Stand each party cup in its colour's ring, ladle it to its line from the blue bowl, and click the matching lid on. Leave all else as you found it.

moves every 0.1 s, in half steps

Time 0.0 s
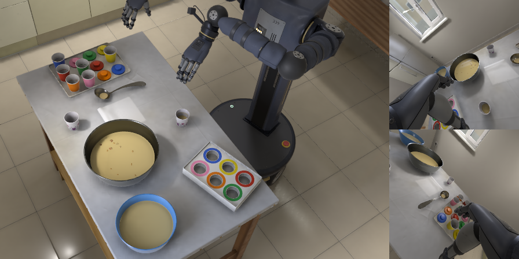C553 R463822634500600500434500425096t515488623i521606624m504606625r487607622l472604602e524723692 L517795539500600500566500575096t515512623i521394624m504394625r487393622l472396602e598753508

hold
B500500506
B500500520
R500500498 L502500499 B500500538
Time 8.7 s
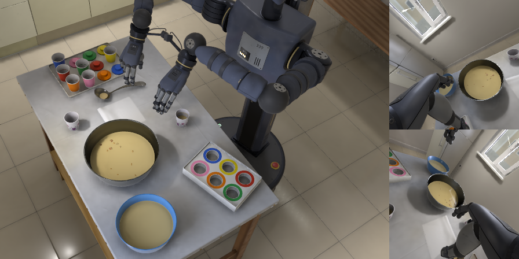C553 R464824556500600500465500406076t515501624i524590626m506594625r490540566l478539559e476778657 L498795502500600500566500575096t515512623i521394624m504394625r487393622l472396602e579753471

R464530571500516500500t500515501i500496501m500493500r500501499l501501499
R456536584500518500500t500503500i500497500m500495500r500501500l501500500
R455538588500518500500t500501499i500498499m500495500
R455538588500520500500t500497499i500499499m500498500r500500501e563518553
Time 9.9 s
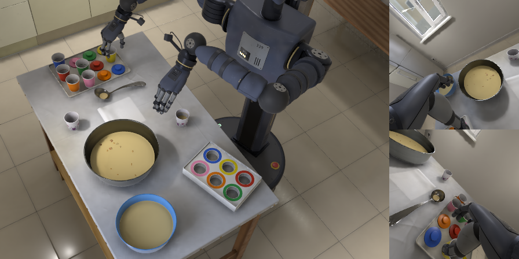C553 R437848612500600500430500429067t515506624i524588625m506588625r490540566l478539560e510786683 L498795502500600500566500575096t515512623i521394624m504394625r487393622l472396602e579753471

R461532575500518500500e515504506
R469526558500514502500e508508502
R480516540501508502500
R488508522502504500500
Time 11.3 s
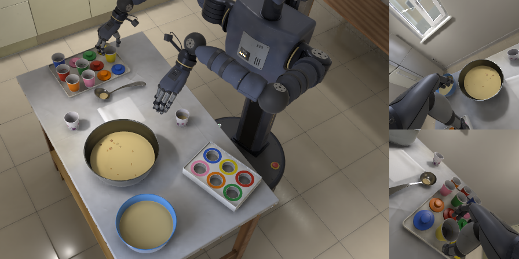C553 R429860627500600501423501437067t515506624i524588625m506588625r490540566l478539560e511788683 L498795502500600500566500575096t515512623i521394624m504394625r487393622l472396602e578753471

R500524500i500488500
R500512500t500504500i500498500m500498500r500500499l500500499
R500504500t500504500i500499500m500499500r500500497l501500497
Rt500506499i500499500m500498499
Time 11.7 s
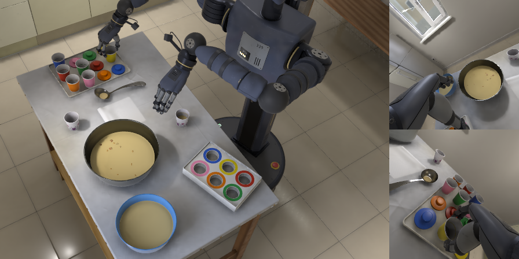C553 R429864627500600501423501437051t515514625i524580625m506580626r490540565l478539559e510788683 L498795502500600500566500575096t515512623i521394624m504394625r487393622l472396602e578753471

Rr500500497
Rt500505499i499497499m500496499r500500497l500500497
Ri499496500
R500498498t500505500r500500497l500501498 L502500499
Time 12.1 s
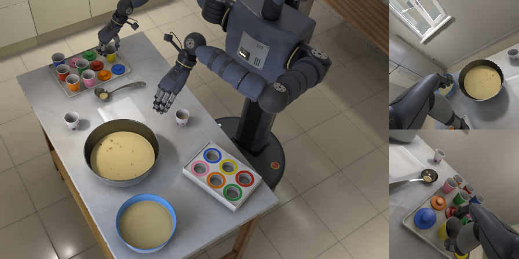C553 R429864627500600501423501437047t515516624i524578625m506579625r490540562l479539556e509788683 L498795502500600500566500575096t515512623i521394624m504394625r487393622l472396602e578753471

R500488500i500497500r500501498 L508500492
R502474500e513504505 L518500484500498500500
R502456500 L535500467500494500500
R500438498 L551500453500492500500
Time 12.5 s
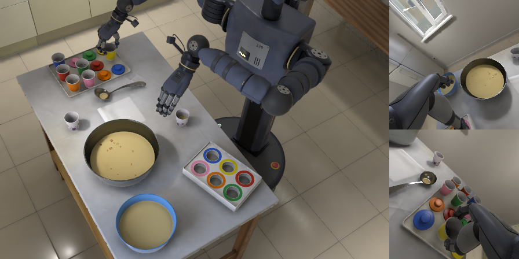C553 R429860627500600501423501437047t515516624i524577625m506578625r490541560l479540554e511788684 L501795500500600500565500576096t515512623i521394624m504394625r487393622l472396602e583753468

R502430499 L565498440500490500500
R503430497 L573500430500488500500
R503438486e507498504 L576500428500488500500
R506450475500498500500 L576500428500488500500
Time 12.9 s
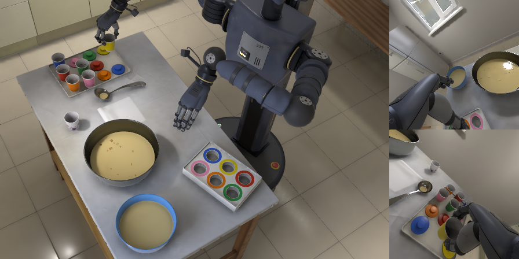C553 R430844626500600501423500437046t515516624i524577625m506578625r490541560l479540554e513786685 L517795483499600500557500582096t515512623i521394624m504394625r487393622l472396602e599754459

R512466453500496500500 L574500428500488498500
R517480432500494500500 L574500428500488498500
R521486415500492500500 L574500428500488500500
R526488403500492500500e452496476 L576500426500488500500
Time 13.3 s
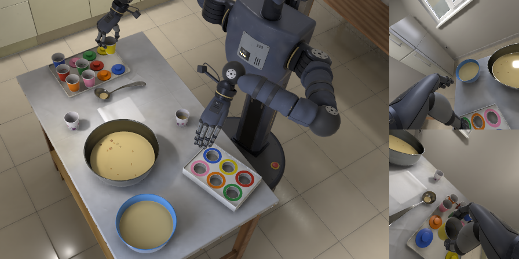C553 R432839614500600501425500434046t515516624i524577625m506578625r490541560l479540554e508784683 L531795469500600500550500586096t515512623i521394624m504394625r487393622l472396602e619757454

R527488400500492500500e446498470 L576500428500488498500
R528488398498492500500e441494465 L576500428500488498500
R527488400498490500500 L574498428498488500500
R527488400500490500500 L574498428498488500500
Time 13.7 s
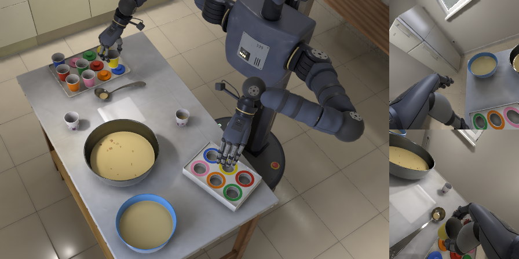C553 R438836589500600500430500429046t515516624i524577625m506578625r490541560l479540554e495783676 L550795450500600500541500591096t515512623i521394624m504394625r487393622l472396602e638761453

R527488400500492500500 L575500430500488500500
R528488398500492500500 L576500428500488500500
R530490398500492500500 L574500428500488500500
R533490401498490500500 L574500428500488500500
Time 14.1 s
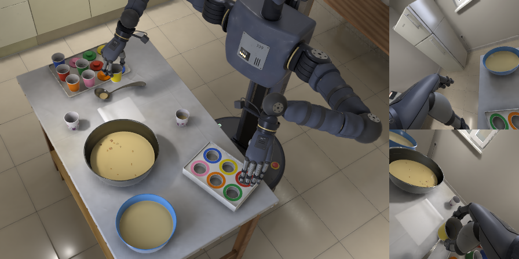C553 R443833569500600501434501425046t515516624i524577625m506578625r490541560l479540554e480779662 L564795436500600500534500594096t515512623i521394624m504394625r487393622l472396602e654766456

R540492405498490500500 L574500428500488500500
R546492406500490500500e450482421 L576500428498488500500e548506522
R550492407500490500500e453482416 L576500428498488500500
R553494410500490502500e460482414 L573500430500488500500
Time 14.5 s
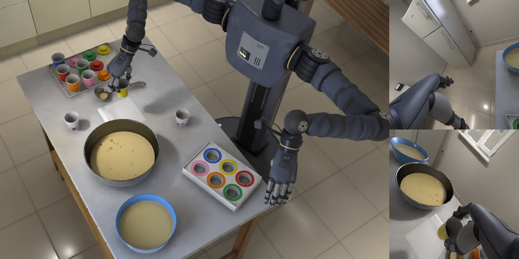C553 R452832547500600501440501420046t515516624i524577625m506578625r490541560l479540554e468776645 L581795420500600500525500597096t515512623i521394624m504394625r487393622l472396602e665768461

R563498415500490500500 L565500438500490500500
R567498420498490500500 L554500448500492500500
R572500425498492500500 L538500464498494500500
R576500428500492500500e482490407 L524498479498496500500
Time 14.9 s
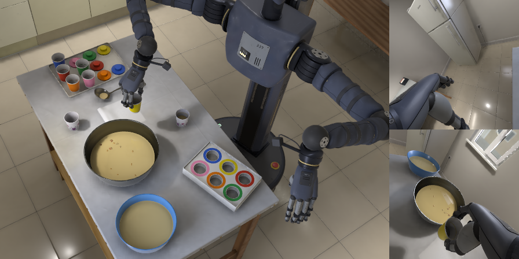C553 R466831528500600500446500416046t515516624i524577625m506578625r490541560l479540554e461774625 L594795406499600500518500598096t515512623i521394624m504394625r487393622l472396602e670770463

R581502434500490500500e488490406 L511498490
R583504438500490500500e497492404
R588506444500490500500e500498409
R589506448500490500500e507500407
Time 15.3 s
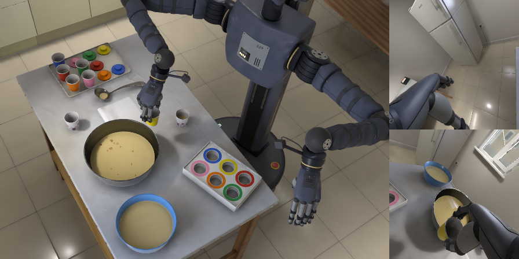C553 R484832513500600501452501412046t515516624i524577625m506578625r490541560l479540554e460772604 L596796404500600500517500599096t515512623i521394624m504394625r487393622l472396602e670771464

R592508453498490500500e513498408
R595510458498492500500
R598510461500492500500
R598510463500492500500
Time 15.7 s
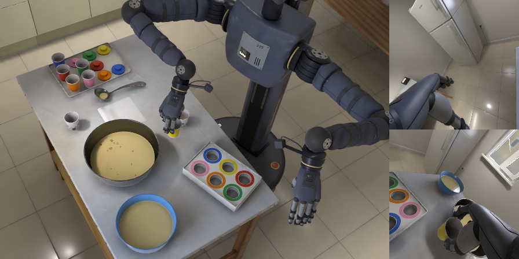C553 R508834501500600500459500409046t515516624i524577625m506578625r490541560l479540554e463773583 L596795404500600500517500599096t515512623i521394624m504394625r487393622l472396602e670770464

R599510465500492500500e537504408
R599510465498492500500e545502410
R599512467500490500500
R597510467500490500500
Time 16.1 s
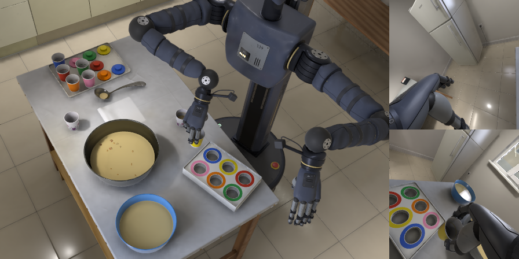C553 R530837493500600500466500406046t515516624i524577625m506578625r490541560l479540554e473774562 L596795404500600500517500599096t515512623i521394624m504394625r487393622l472396602e670771464

R597508465500492500500
R597510467500492500500e566512426
R590512469499492498500e567508436
R579516472498494500500
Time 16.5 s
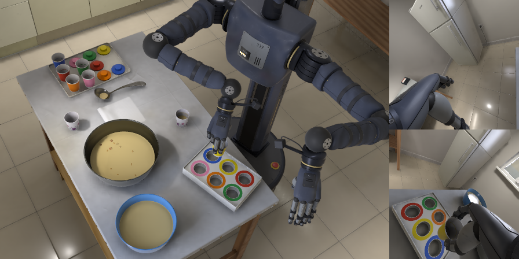C553 R551839485500600500471500404046t515516624i524577625m506578625r490541560l479540554e487777546 L596795404500600499517501599096t515512623i521394624m504394625r487393622l472396602e670770464

R559526480500496500500
R538536487500496500500e532544479
R518548494e513572497
R504552499e504578507
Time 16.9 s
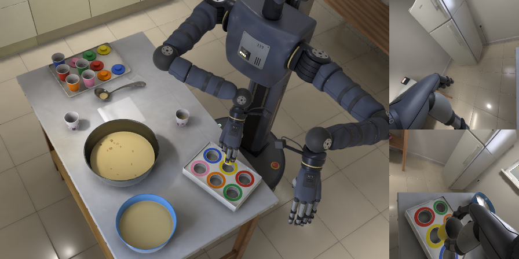C553 R560847481499600501474501403046t515516624i524577625m506578625r490541560l479540554e494787540 L596795404500600500517501599096t515512623i521394624m504394625r487393622l472396602e670770464

R500538500e501564511 L500500502
R500520500e500538508
hold
hold
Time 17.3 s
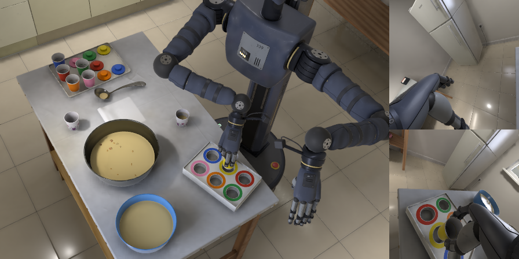C553 R560853481500600501474500403046t515516624i524577625m506578625r490541560l479540554e495796542 L596795405500600500517500599096t515512623i521394624m504394625r487393622l472396602e670770464

hold
hold
R500506502
R500514502
R500524500
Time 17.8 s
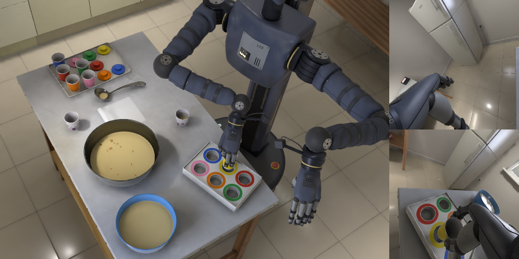C553 R560854481500600500474500403046t515516624i524577625m506578625r490541560l479540554e495797542 L596795405500600500517500599096t515512623i521394624m504394625r487393622l472396602e670770464

R500530500
R500532502
R500530500e504528507
R500524500e503534511
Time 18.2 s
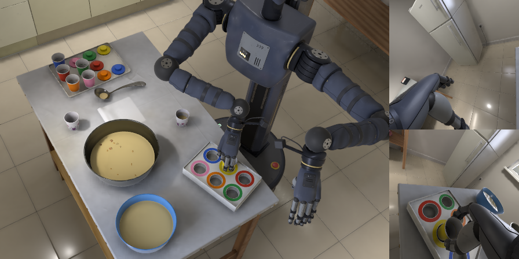C553 R560861481500600501474500403046t515516624i524577625m506578625r490541560l479540554e496802543 L596795405500600500517500599096t515512623i521394624m504394625r487393622l472396602e670770464

R500516502t501504500i500499500m500499500r500501499l500501499e501530511
R500508502t500501500l500501500
R500502500t500499500i500501500m500501500r500499500l500499500
Rt500498500i500502500m500502500r500499501l500499501
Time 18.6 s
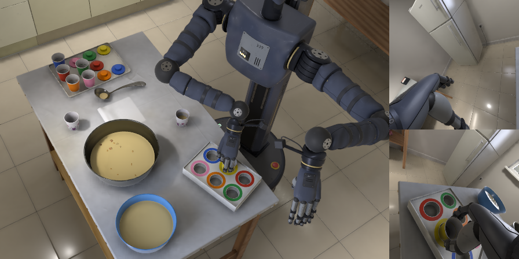C553 R561863482500600500474500403048t515515625i524578625m506579625r490541560l478540554e496806545 L596795405500600500517500599096t515512623i521394624m504394625r487393622l472396602e670770464

Rt500497500i500504500m500504500
Rt500496500i500505500m500505500
Rt500491500i500509500m500508500r500500502l501500502
Rr500501503
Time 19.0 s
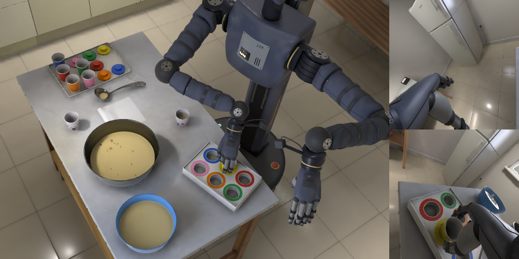C553 R561863482500600500474500403062t515509625i524585626m506586625r490540561l479540555e496806544 L596795405500600500517500599096t515512623i521394624m504394625r487393622l472396602e670770464

Rr500500504l500500502
Rl500500502
hold
Rr500500502l500500502
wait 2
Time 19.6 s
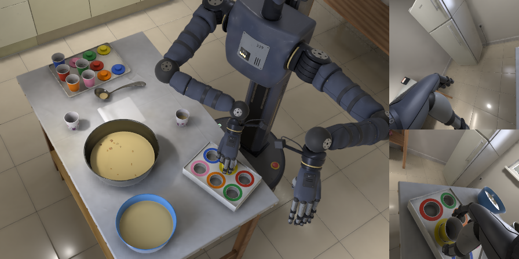C553 R561863482500600500474500403068t515505625i524588625m506588625r490540566l478539559e496806544 L596795405500600500517500599096t515512623i521394624m504394625r487393622l472396602e670770464

R500490500l501500501
R500476500
R500456500
R498442501
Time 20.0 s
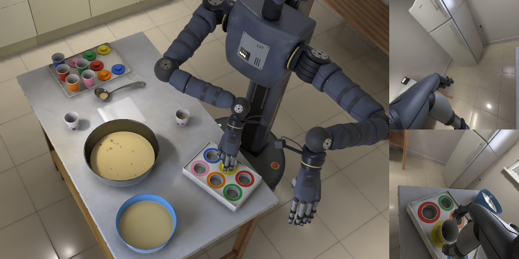C553 R561856481500600500474500403068t515505625i524588625m506588625r490541566l479539559e496803544 L596795405500600500517500599096t515512623i521394624m504394625r487393622l472396602e670770464

R495438503
R489438503e486464499
R473450508e473466510
R455464516
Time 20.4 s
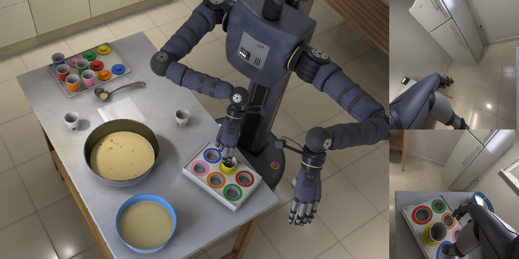C553 R556844483500600500474500403068t515505625i524588625m506588625r490541566l479539559e492796544 L596795404500600500517500599096t515512623i521394624m504394625r487393622l472396602e670770464

R433474522500502500500
R415480526
R406482528500502500500e432482567
R402482529500502500500e434480574
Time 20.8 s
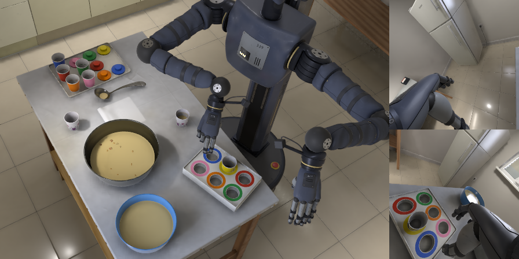C553 R537839489500600500473500404068t515505625i524588625m506588625r490541566l479539559e479793557 L596795405500600500517500599096t515512623i521394624m504394625r487393622l472396602e670770464

R403484532e439480580
R403484532500502500500
R403486533500504500500
R406490538
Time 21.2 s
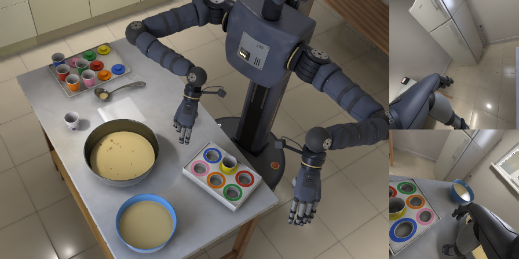C553 R516836497500600500471500404068t515505625i524588625m506588625r490541566l479539559e466789576 L596795405500600500517500599096t515512623i521394624m504394625r487393622l472396602e670770464

R407492543502502500500
R407494543e473486592
R408496545500502500500e478482596
R409498549
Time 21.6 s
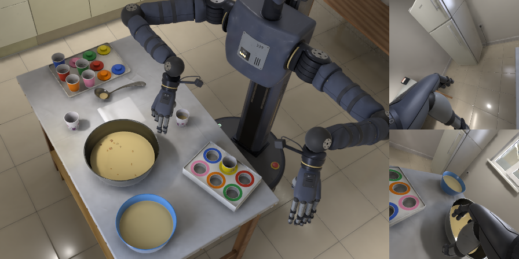C553 R495835507500600500470500405068t515505625i524588625m506588625r490541566l479539559e460786597 L596795405500600500517500599096t515512623i521394624m504394625r487393622l472396602e670770464

R411498552500502500500
R411500552500504500500
R413504552
R413504552502502500500
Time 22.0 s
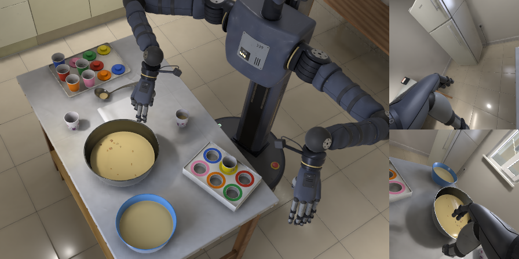C553 R476835519500600500468500405068t515505625i524588625m506588625r490541566l479539559e460785618 L596795405500600500517500599096t515512623i521394624m504394625r487393622l472396602e670770464

R412504554
R414506557500502500500e515488572
R415506559e517484564
R415506559500504500500
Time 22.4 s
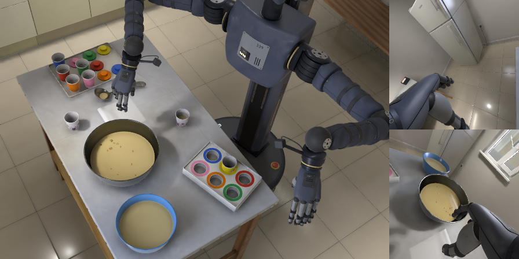C553 R457836533500600500467500406068t515505625i524588625m506588625r490541566l479539559e464782634 L596795405500600500517500599096t515512623i521394624m504394625r487393622l472396602e670770464

R417508560
R417510560500502500500
R417510560500502500500
R417510560
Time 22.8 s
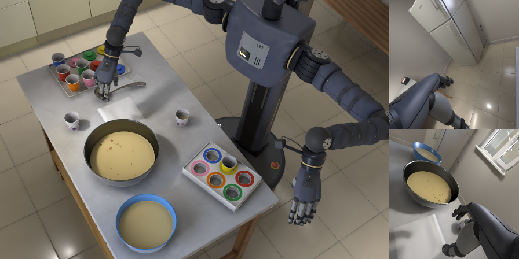C553 R441838545500600500465500406068t515505625i524588625m506588625r490541566l479539559e468782644 L596795405500600500517500599096t515512623i521394624m504394625r487393622l472396602e670770464

R417510560500502500500
R417508560
R419510560500502500500
R419510560
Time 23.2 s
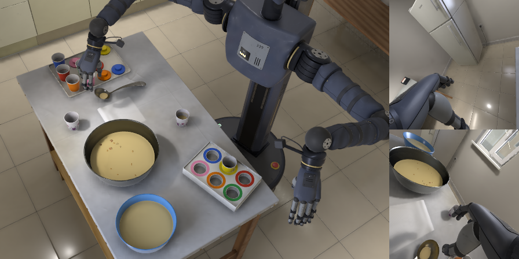C553 R420841560501600500463500407068t515505625i524588625m506588625r490541566l479539559e470781649 L596795405500600500517500599096t515512623i521394624m504394625r487393622l472396602e670770464

R417508560501502502500
R417510560501502502500
R422510557500502500500
R427510554500502500500
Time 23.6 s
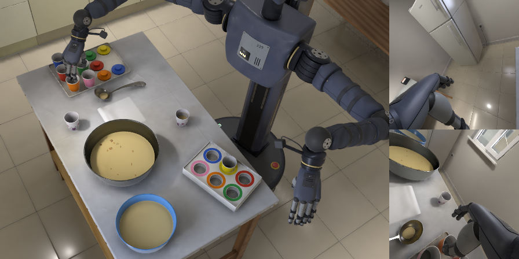C553 R403843574501600500462500408068t515505625i524588625m506588625r490541566l479539559e470783647 L596795405500600500517500599096t515512623i521394624m504394625r487393622l472396602e670770464

R442518541e489504479
R460528529e489502479
R475540516e492508482
R487546509e497516487
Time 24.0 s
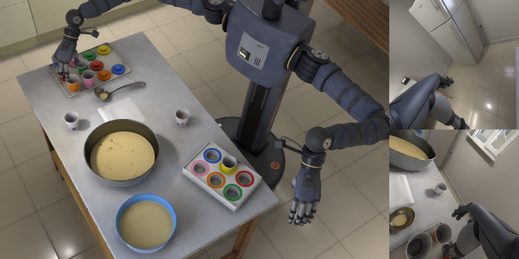C553 R395850580500600500462500408068t515505625i524588625m506588625r490541566l479539559e467784643 L596795405500600500517500599096t515512623i521394624m504394625r487393622l472396602e670770464

R497536503
R500518502500502500500
R500506500
hold
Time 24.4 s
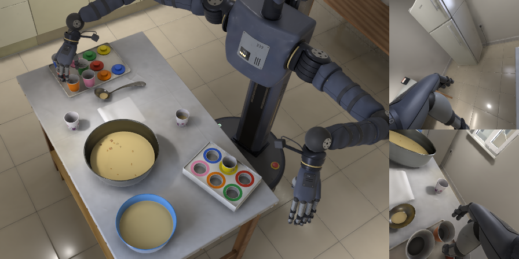C553 R394854580500600500461500408068t515505625i524588625m506588625r490541566l479539559e467786641 L596795405500600500517500599096t515512623i521394624m504394625r487393622l472396602e670770464

hold
hold
R500506500
R500514500
R500522498
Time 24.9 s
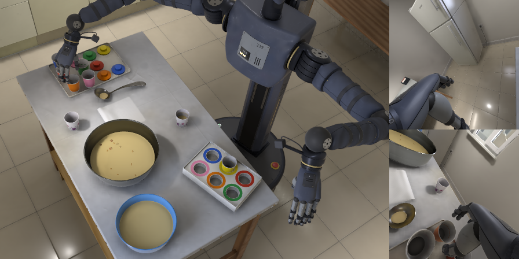C553 R394856580500600500461500408068t515505625i524588625m506588625r490541566l479539559e467787641 L596795405500600500517500599096t515512623i521394624m504394625r487393622l472396602e670770464

R500530498
R500532500
R500530500t500503500i500496500m500496500
R500522500t500511500i500488500m500488500
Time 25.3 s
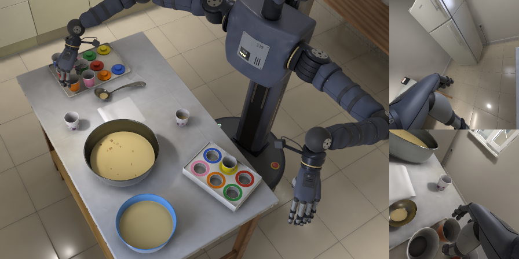C553 R394862579500600500461500408067t515506625i524588625m506587625r490541566l479539559e466789639 L596795405500600500517500599096t515512623i521394624m504394625r487393622l472396602e670770464

R500516500t500511500i500488500
R500508500t500500499i500499500m501500500
Rt500504500i500499500m500499500r500500498l500500499
Rr500500497l500500497
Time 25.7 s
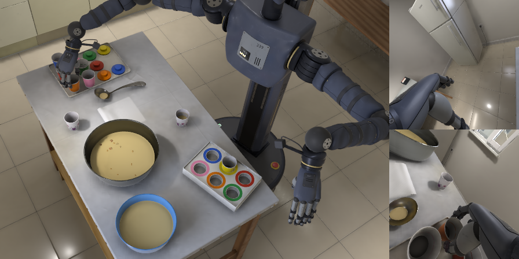C553 R394864579500600500461500408054t515512624i524580626m506581625r490541566l479539559e466790638 L596795405500600500517500599096t515512623i521394624m504394625r487393622l472396602e670770464

Rt500507500i500496500m500496500
Rt500505499i500496499m500496499r500500497
Rt500505499m500495499r500500497l500500498
R500498500t501505499l500500498
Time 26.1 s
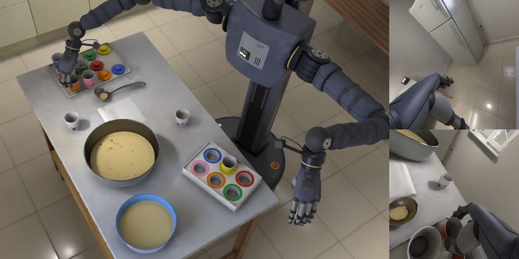C553 R394864579500600500461500408048t515515624i524577625m506578625r491540562l479540556e466790638 L596795405500600500517500599096t515512623i521394624m504394625r487393622l472396602e670770464

R500488500t501506500r499501498l500501498
R500476500m500497500r499501498l500501498
R500456500t500506500
R500440500
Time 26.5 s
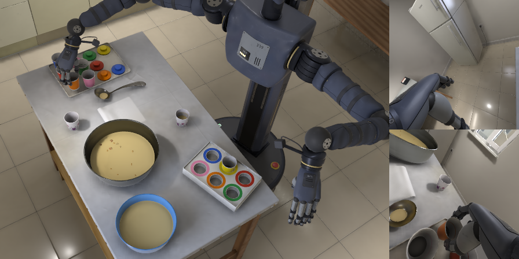C553 R394859579500600500461500408047t515515624i524577625m506577625r490541559l478541554e467788640 L596795405500600500517500599096t515512623i521394624m504394625r487393622l472396602e670770464

R500432500
R501430502
R502430500
R503434497
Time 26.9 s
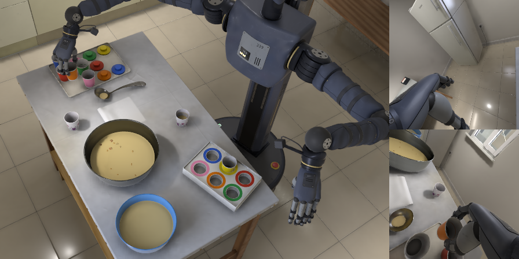C553 R394844580500600500461500408046t515516625i524577625m506577625r490541559l478541554e468784643 L596795405500600500517500599096t515512623i521394624m504394625r487393622l472396602e670770464

R513444489
R525458482500498500500
R544476472
R560490457500498500500
